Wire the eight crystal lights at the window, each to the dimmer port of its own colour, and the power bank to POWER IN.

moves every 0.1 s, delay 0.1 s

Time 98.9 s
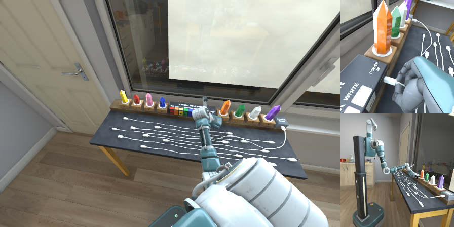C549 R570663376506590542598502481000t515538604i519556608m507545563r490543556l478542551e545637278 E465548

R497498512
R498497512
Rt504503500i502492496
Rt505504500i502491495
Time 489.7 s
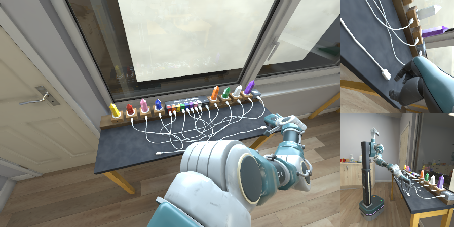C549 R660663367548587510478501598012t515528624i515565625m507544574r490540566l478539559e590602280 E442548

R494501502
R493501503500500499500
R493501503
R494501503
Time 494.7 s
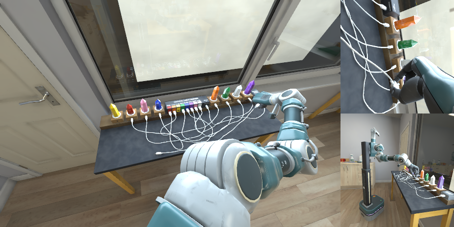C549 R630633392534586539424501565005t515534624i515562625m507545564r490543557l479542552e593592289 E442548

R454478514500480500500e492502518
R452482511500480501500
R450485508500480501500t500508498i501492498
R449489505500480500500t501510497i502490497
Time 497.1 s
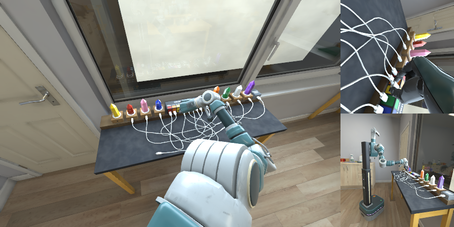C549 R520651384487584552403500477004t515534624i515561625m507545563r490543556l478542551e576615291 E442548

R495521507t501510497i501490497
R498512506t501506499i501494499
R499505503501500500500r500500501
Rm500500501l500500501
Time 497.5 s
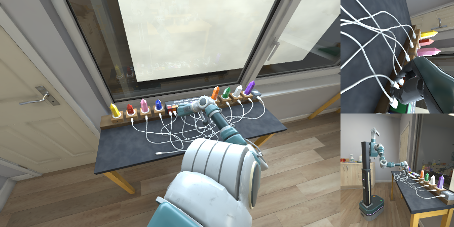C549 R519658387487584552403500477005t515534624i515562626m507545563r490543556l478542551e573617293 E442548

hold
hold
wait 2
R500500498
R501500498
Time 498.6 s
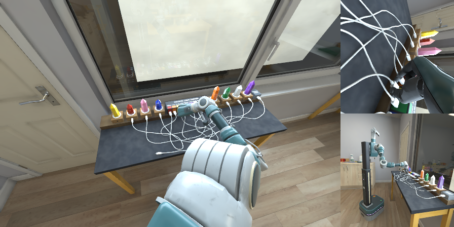C549 R519658387487584552403499476005t515534624i516562626m507545564r490543557l478542552e573617293 E442548

R497498507495498501500
R497499505496499501500
R498499503498499501500
R499499502
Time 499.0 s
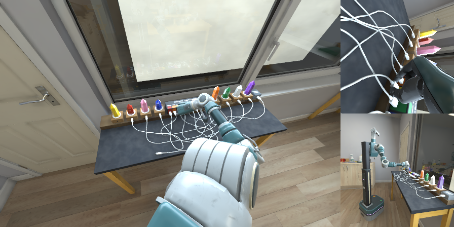C549 R518658389484587547403496475005t515534624i516562626m507545564r490543557l478542552e572615298 E442548

R499499502
R499499502
R499499502
R499499503
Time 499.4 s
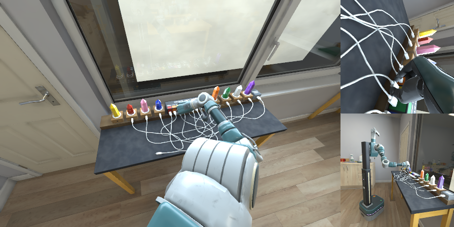C549 R518657391484587547403496474004t516534624i516562626m507545564r490543557l478542552e571615299 E442548

hold
R499499502
Rt500508497i501491497
Rt500509497i501490497
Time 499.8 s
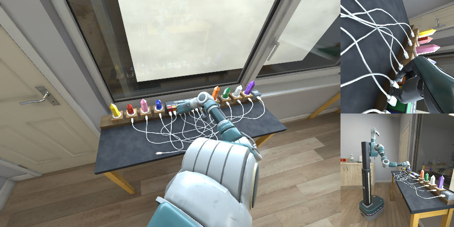C549 R517657392484587547403496474004t517535624i515562626m507545564r490543557l478542552e571615300 E442548

Rt500511497i502488496m500500499r500500499l501500499
R500500500t500512496i502487495
Rt500513496i502485495
Rt500514495i502485495
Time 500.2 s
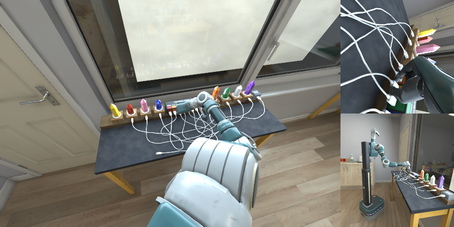C549 R518657392484587547403496474003t517535624i515561625m507545563r490543556l478542551e571615300 E442548

Rt501522491i504477491m499500501l500500501
R499499501t503534483i507466482
R499499502500499500500t503535482i507464481
R498499504i508464480m500500499
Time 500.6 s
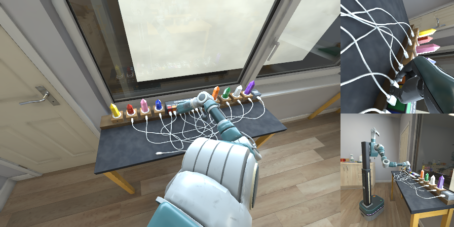C549 R517657392484587547404496474002t517536624i516561625m506545564r490543556l478542552e570615301 E442548

R498500504500499500500l500500499
R498499505500499500500
R498499506
R499499507501499500500
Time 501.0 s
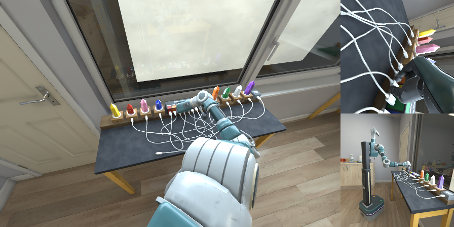C549 R517657393483587546404496472002t518537624i515561625m506545563r490543556l478542551e570614303 E442548

R499500506501499500500
hold
Rt500533483
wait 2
R499500503t499519492i504478491
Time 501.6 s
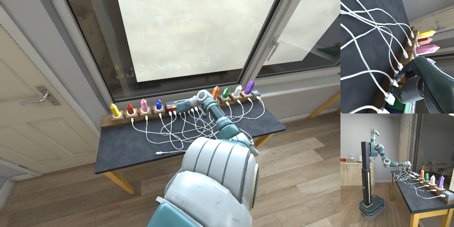C549 R517657394482587545405496471002t519537623i515562625m506545563r490543556l478542551e569614305 E442548

R499500501t500502500i500498500
R499501498t500499500i500501500
R500501496t500499500i500501500
R501501492500501499500t500498499i500501499
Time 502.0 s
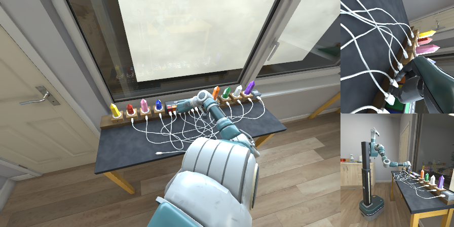C549 R517657393482587546404496471004t519535624i515564626m506545563r490543556l478542551e570614302 E442548

R502501488500502499500t500497500i500501500
R501502486501504498500i500501500
R501501488501505498500
R500500493t499497500i500499499m500500502r500499502l500499501
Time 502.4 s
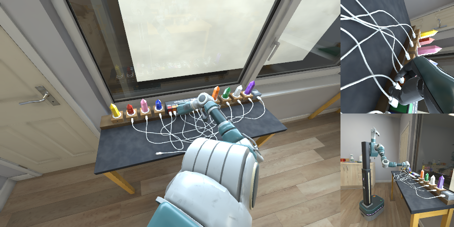C549 R518658389487587547403498476008t519533624i515566626m506545563r490543556l478542551e572615297 E442548

Rt498497501i500498500m500497504r500500504l501497503
Ri500499500m500500505r500499503l501498505
Rt498498500m500500504r500498506
Rt498499500m500502505
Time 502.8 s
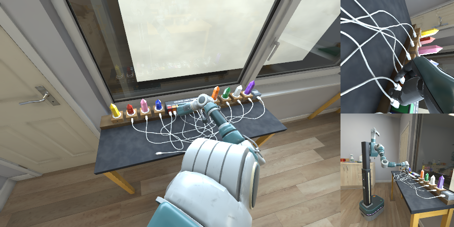C549 R518658388487587547403499477010t517530624i515565625m506544568r490541561l478539555e572615296 E442548

Rt498505500i500495500m500500507r500499506l501500504
R498500498t499504500
Rt500505500i500495500r500500502l500500503
R498501498
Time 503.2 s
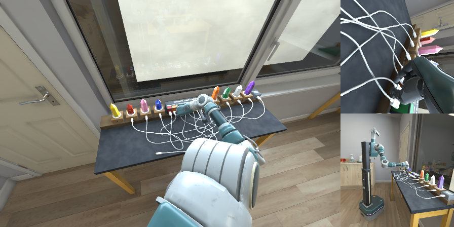C549 R518658388487587547403499476004t515533624i516560626m506544574r490540566l479539559e572616296 E442548

R499500499t500507498i501493498m500500499r500500499l500500499
Rt500501500i500498500m500499500r499500500l501500500
R500498500t500504499i501495499r500500499
R501497502t501513496i502487495m500500498r500500498l500500498
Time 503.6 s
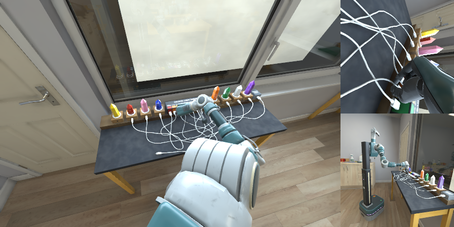C549 R518658388487587547403499476000t515537624i516556625m506543574r490540566l479539559e572616296 E442548

R501497505t503524490i505477489m500500497r500500497
R500498506t503523490i505478489m500500497r500500497l501500497
R498498507t502521491i504480490m500500497r500500497l501501498
R498498508501501500500t502519492i504481491m500500497r500500497l501501498
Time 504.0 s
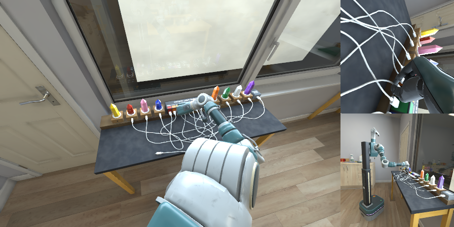C549 R518658389487587547403498476000t516539623i516554624m507543571r490540562l479539556e572615299 E442548

R497498509t501517493i503483492m500500497r500500497l500500498
Rt501516494i503484494m500500497r500500497l500500498
Rt501515495i502485494m500500497l500500498
Rt499514495i499486494m500500497r500501497l500501498
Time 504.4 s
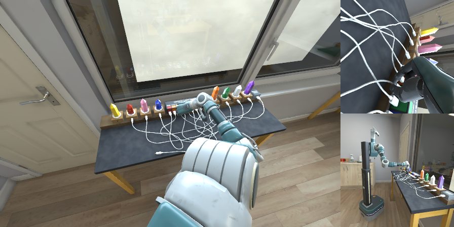C549 R518658390488588546403499477000t518539624i519554625m507544567r490540559l479540553e571615300 E442548

Rt499513496i499488495m500500497l500501498
Rt499509497i499492497
R494498508t499507498i500494498m500501498r500501499l500501499
R493497509t500505499i501495499
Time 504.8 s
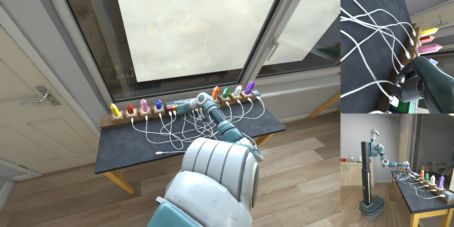C549 R518658391488588546403499477000t516539624i517554625m507544564r490541557l478541551e571615300 E442548

R493497510t499504499i500496499m500501500r499502500
R495497511t498503499i499497499m500500502r499501501l501499502
Rt498503499i499499499m500500503r500500503
R497497511t498503499i499500500m500499504r500499503l501499503
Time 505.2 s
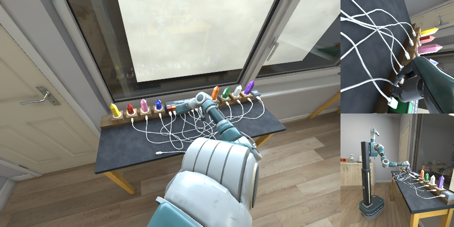C549 R516658391488588546403499476000t517537624i517553624m507544565r490542558l479541553e570615302 E442548

Rt498503499m500499504r500499503l500499503
Rt498506499i499498500
Rt498507498i499497499m500501500l500500501
Rt498506498i499498499m500500499r500500499l500500499
R498498507t498504499i499500500m500500501r500500501l501500500
R499498503t498501500i499503501m500499504r500500502l501499502
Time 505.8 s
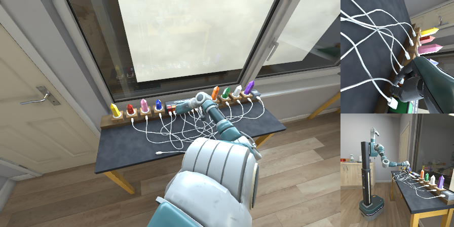C549 R516658391488588546403499476000t517537624i517553624m507544568r490541561l478540555e570615302 E442548

R499498499t498498500i498506501m500500506r500501503l501498503
R499497496i498506501r500500502
R499491493i499505501r500500502l500500502
R500483492e509494497
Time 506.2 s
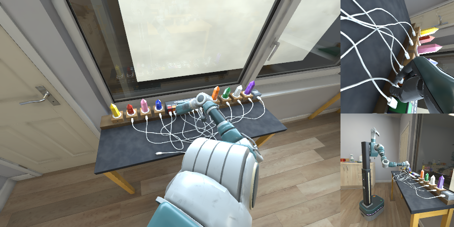C549 R517657389488587547403499477001t516535625i516558625m507544574r490541564l479538558e572615297 E442548

R501478490i500501500r500500502
R502479490i500499500r500499501l500501501
R501486493r500499501
R500494497
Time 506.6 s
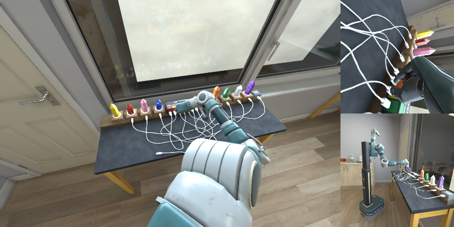C549 R518649386488587548403499477002t515535624i516559626m507544574r490541565l478539559e576613296 E442548

hold
hold
Rt500499500i500503500
Rt500489502i499514502
Rt500473503i499530502
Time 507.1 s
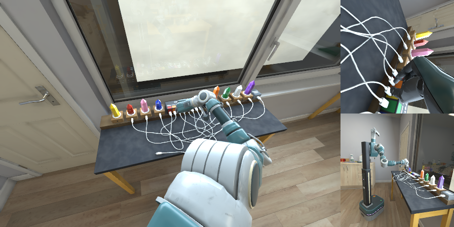C549 R518649386488587548403499477003t515534625i516560626m507544574r490540566l478539559e576613296 E442548

Rt500461499i499539498
Rt500465496i500532495
hold
hold
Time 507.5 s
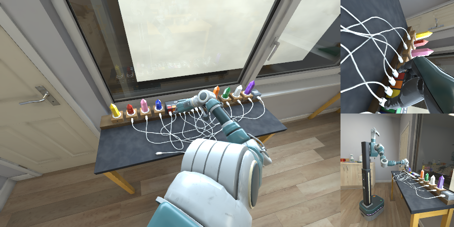C549 R518649386488587548403499477065t515494624i515602625m507544574r490540566l478539559e576613296 E442548

hold
hold
hold
R497499490500501500500t500508501i500490502
R493499481499503501500t500514501i500484502
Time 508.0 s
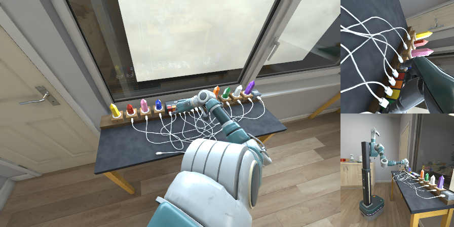C549 R517649384488587548402499478064t515493624i515600625m507544574r490540566l478539559e576613295 E442548

R490499475495508504500t500514499i500483496
R488499476492513506500t500512494i500487490
R487499476491516507500t500512486i501488483
R486499474491517507500t501511485i502490488
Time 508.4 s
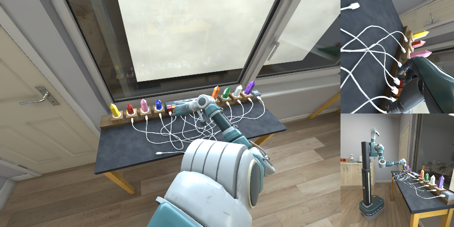C549 R513649374489591540401490496035t515511615i515579611m507544574r490540566l478539559e576616287 E442548

R485499473491517507500t501510489i502490493
R485499472491517507500t501512495i501490499
R484499472491516508500t501510498i501489500
R484500472490516508500t501511499i500495500
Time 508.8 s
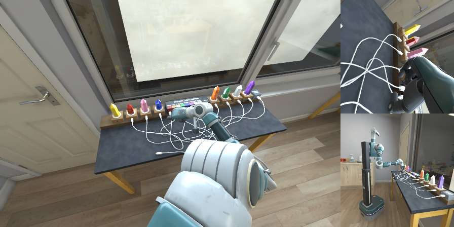C549 R508649364489594532403483518018t516523607i517568608m507544574r490540566l478539559e574621276 E442548

R484500472490516507500t501506500
R485499473491517507500t500498499i501496498m500500499
R485499472491517507500t500495500i501498500m499500500
R485499472491517507500t500501500i500499500e488508473
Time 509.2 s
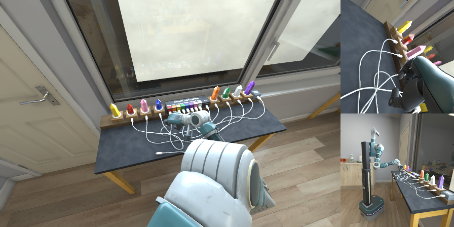C549 R501649352486597521414478546014t517525606i518564607m506544574r490540566l478539559e569626264 E442548

R485500472490516507500t500503500m500500501e497501477
R486500472490516507500t500504500e504496479
R486500472490516507500t501504498i501495498m500500499r500500499l501500499e505494480
R486500472491517507500t500502500i500499500m499500500r500500501l501500500e503495479
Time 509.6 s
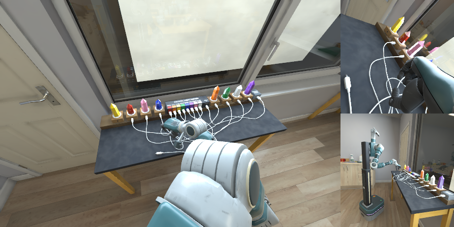C549 R496649340481597511429478567008t518530606i518562607m506544574r490540565l479539559e568626255 E442548

R485501472491517507500t501504499i501496499m500500499r500500499l500500499e500496478
R485503472490517507500t500499501i499502501m500500501r500500501l500500501e497497477
R486507474490516507500e495497478
R488512477490516507500e495497478
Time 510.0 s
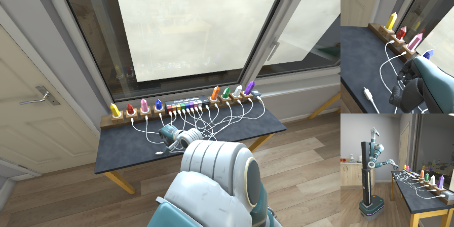C549 R491651331475597505447482583008t518531606i518563607m506544574r490540566l479539560e567624246 E442548

R492516483491516507500e496498482
R495520489491516507500e497498486
R498522494490517507500e498499492
R498520497490517507500e499499497
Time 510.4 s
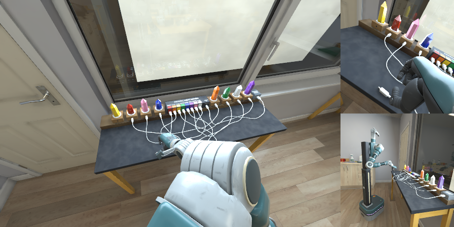C549 R489658326466594499469489594009t518530606i518564608m506544574r490540566l479539560e566623240 E442548

R499518499490516507500e500500499
R500516499491515507500e500500500
R500516499493512505500e500500500
R500514499495509503500e499500500
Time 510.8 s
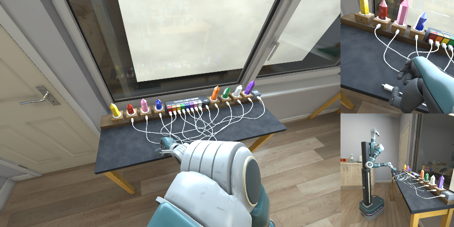C549 R488666325457590496491501600009t518530606i518564608m506544574r490540566l479539560e565623239 E442548

R499508500e499501501
R499503500
hold
hold
R499500499
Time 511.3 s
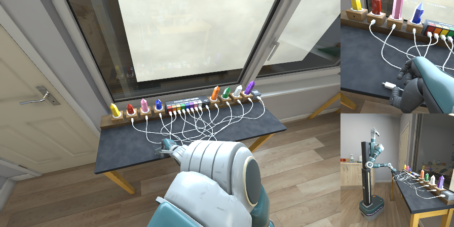C549 R488667326456590496494502600009t518530606i518564608m506544574r490540566l479539560e565624239 E442548

R498502499e504499503
R497504499501499500500e507498506
R497505499e508498508
R497505499500499500500e508498508
R497505498500498500500e508498509
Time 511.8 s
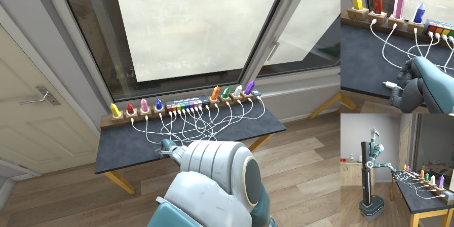C549 R488669326456590496493501600009t518530606i518564608m506544574r490540566l479539560e567623241 E442548

R497506498e508497509
R498506499e508497509
R498506499501499500500e508497509
R498506499501498500500e508497509
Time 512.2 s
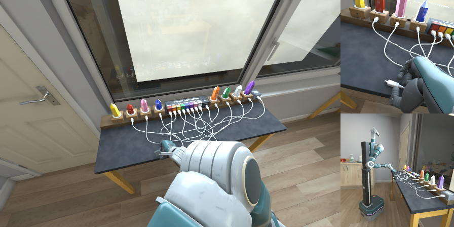C549 R487671325456590495491501600009t518530606i518564608m506544574r490540566l479539560e570622245 E442548

R499506499e508497510
R499506499e507497509
R499506499500499499500e506498509
R499506499e505498508
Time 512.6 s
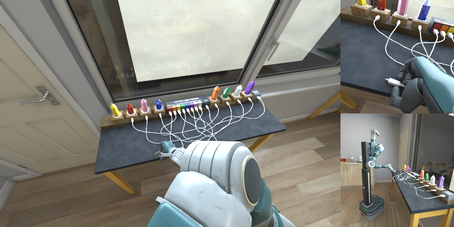C549 R487674325456590495489500599009t518530606i518564608m506544574r490540566l479539560e573621248 E442548

R499506499e506498508
R499506499e506498508
R499506499e505498508
R499499500e498501498
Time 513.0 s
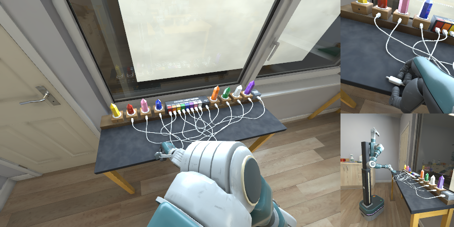C549 R486675325457590495489500599009t518530606i518564608m506544574r490540566l479539560e575620251 E442548

hold
Rt499500501
hold
R500500499
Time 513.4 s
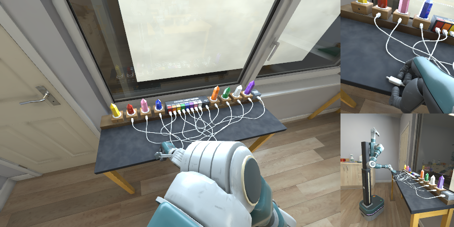C549 R487675325457590495489500599009t517530607i518564608m506544574r490540566l479539560e574621250 E442548

hold
R500500500500502500500t500505500i501495500
R499500501500504500500e496502496
R499499501500505500500i501495500e496502496
Ri500495500e498501499
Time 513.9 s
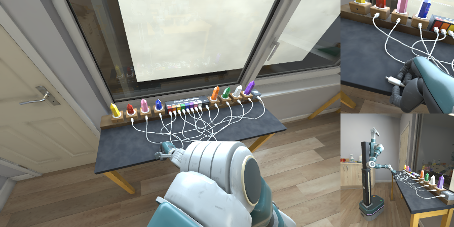C549 R487675326456590496492500600003t518534607i518560608m506544574r490540566l479539560e572621248 E442548

Rt500501498i500496498r500500499l500500499
R499500499t501510493i502489493m500500497r500500497l500500498
Rt503519487i504482487l501500497
Rt503521487i504481486m500500497r500500497
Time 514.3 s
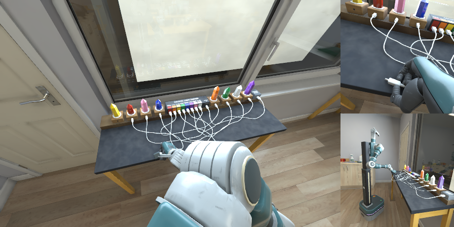C549 R487675326456590497494500600001t517534606i518558607m506544573r490540565l479539558e572622248 E442548

Rt503522486i505479485m500500497r500500497l501501497
Rt503523486i505478485m500500497r500500497
Rm500500497r500500497l500500498
Rt503523485i505478484m500500497r500500497l500500498
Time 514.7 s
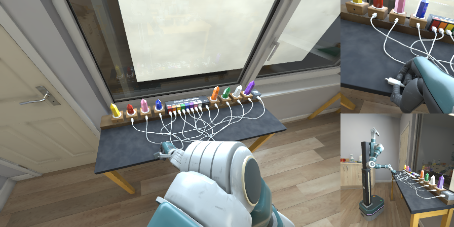C549 R487675325456590497494500600001t518535607i518557608m506544569r490540561l479540555e572622248 E442548

hold
R499500500t503523484m500500497r500501497l500501498
R499501501
Rm500500497l500501498
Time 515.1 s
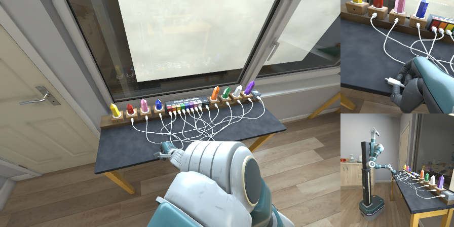C549 R487675326456590497494500600001t518535607i519557608m506544565r490541557l479541552e572622248 E442548

R499500500
Rm500501498r499501499l500501499
hold
R499499499
R499489499i505478483r500501499e508496508
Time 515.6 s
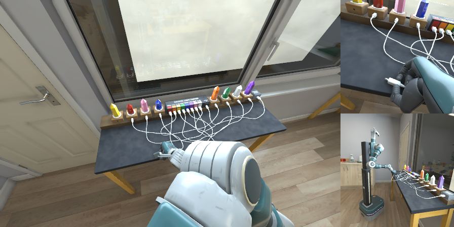C549 R487675326456590497494500600001t518535607i519557608m506545562r490542556l478542551e572622248 E442548

R499477500500502501500e515492515
R499464501498508502500e514492517
R498458501495515504500e507498515
R490455505493518505500e492510518
